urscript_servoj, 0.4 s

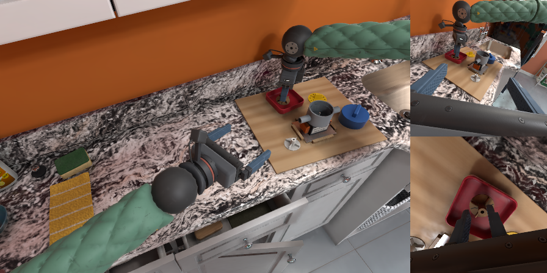R joints -4 120 -7 103 -63 73 -13, 621 -686 960, 0 -1 -100, 36 -93 1, 30. L joints 100 19 -85 118 -103 14 28, 532 -325 1111, -7 -98 -18, -100 6 5, 110. Torso joints 484. Camera 331 -14 1584, 46 -43 -77, -73 -68 -6
servoj([-0.0719, 2.0995, -0.1182, 1.7894, -1.0919, 1.2790, -0.2273]) # right
rq_move(185) # right
servoj([1.7427, 0.3285, -1.4912, 2.0586, -1.7921, 0.2426, 0.4816]) # left
rq_move(1) # left
set_torso([0.484])

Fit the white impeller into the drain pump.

servoj([0.1337, 2.1450, -0.1787, 1.9510, -1.1591, 1.2822, -0.2713]) # right
servoj([1.7424, 0.3296, -1.4902, 2.0600, -1.7941, 0.2434, 0.4832]) # left
